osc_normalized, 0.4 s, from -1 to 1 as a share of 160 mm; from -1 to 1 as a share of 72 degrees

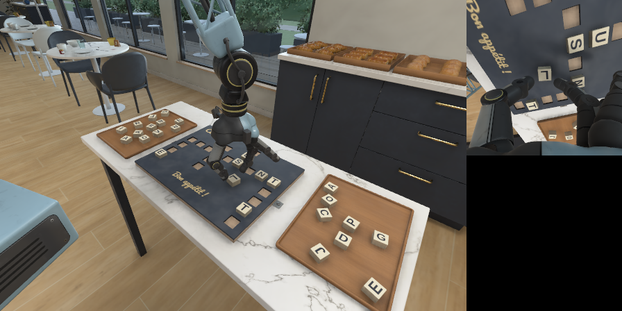R 535 -228 72, 0 -1 -100, 78 -62 1, 38, tips 0 -32 176, 30 125 157, 0 29 178, -30 124 157. Camera 58 -404 485, 76 29 -58, 36 -93 1

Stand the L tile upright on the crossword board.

[0.027, 0.013, -0.094, 0.000, 0.001, 0.074, 0.51, 0.000, 0.000, 0.000, 0.000, 0.000, 0.000, 0.000, 0.000, 0.000, 0.000, 0.000, 0.000]
